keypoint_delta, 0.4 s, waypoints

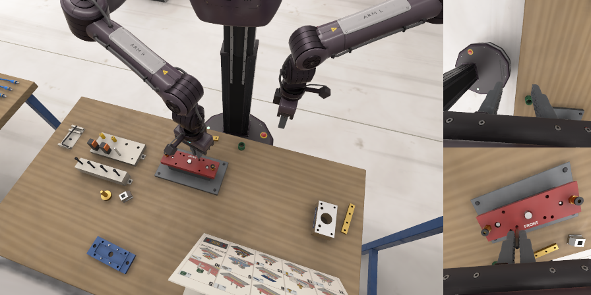R -99 736 398, 0 100 0, -84 0 54, 7. L 183 685 494, 0 100 0, -31 0 -95, 46. Base. Camera 857, -2 87 49, 100 3 0

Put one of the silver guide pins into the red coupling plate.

R501512500493500504504499497 L499500500500500500502500500
